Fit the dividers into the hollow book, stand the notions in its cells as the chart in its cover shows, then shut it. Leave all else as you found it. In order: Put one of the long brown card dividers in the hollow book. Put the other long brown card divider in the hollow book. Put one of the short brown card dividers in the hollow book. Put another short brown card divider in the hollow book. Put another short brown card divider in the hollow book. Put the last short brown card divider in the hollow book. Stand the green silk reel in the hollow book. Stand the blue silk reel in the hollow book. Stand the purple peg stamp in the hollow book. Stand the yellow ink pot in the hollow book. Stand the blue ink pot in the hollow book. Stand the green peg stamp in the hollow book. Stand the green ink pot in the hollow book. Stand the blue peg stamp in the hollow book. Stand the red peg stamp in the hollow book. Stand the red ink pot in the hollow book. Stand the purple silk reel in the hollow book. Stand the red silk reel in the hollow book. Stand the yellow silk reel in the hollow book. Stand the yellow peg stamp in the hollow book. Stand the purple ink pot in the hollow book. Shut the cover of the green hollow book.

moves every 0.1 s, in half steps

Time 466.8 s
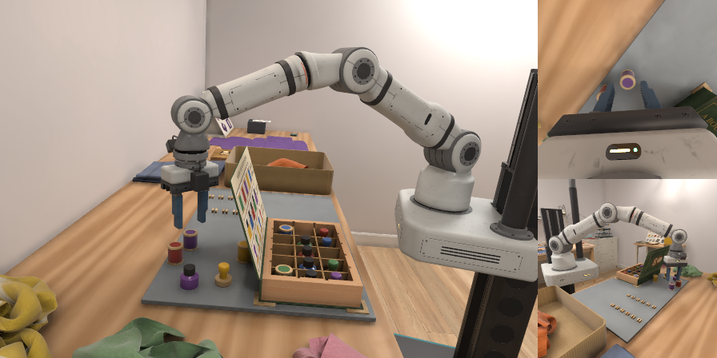C516 R465583434499600500572501569046e549498468

R502528500
R502528500
R502520500
R500510500
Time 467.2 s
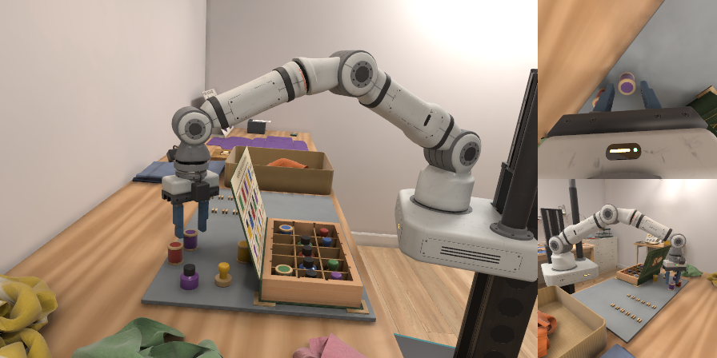C516 R466588434499600500572501569046e548499467

hold
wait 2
R500500500500500500460
R500500500500500500460
R502500500500500498460
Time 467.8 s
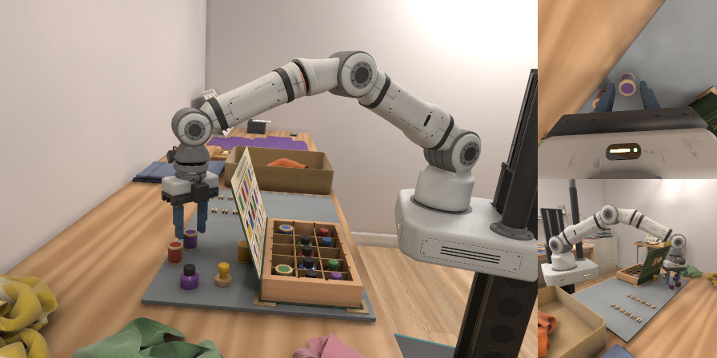C516 R465588434499600500572501569039e548500467

R502498500500500500461
hold
hold
R500496500
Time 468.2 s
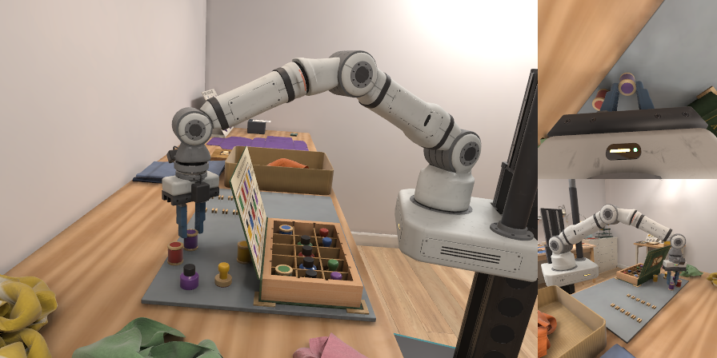C516 R466588434499600500572501569030e548500467

R500478500
R500454500
R500440500
R500438498500498498500
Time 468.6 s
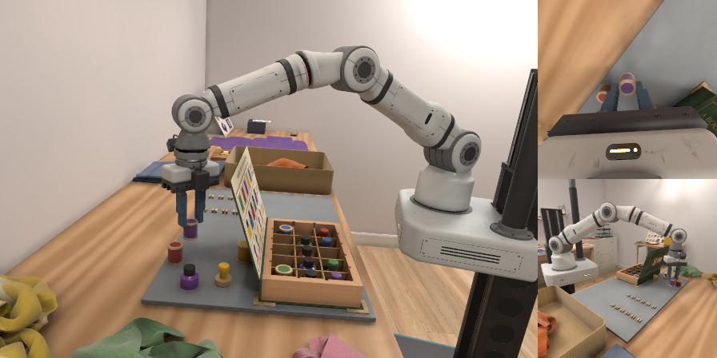C516 R466580434499600499572501569030e549496468

R495426490500494498500
R493410480500490500500
R496400470500486500500
R500400462500486500500
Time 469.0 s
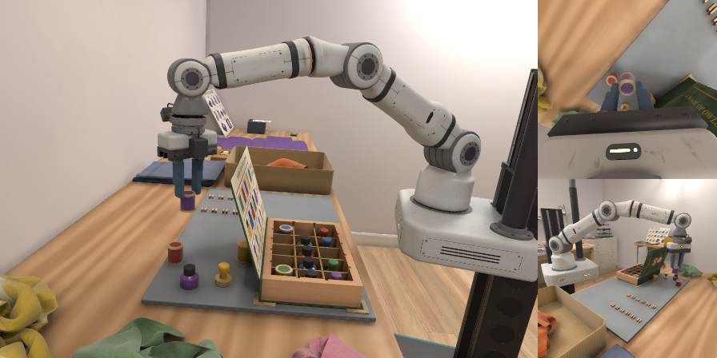C516 R465562430499600499567501574030e550496467

R512402463500486500500
R528402466500486500500
R551406475500486500500
R567416482500484500500
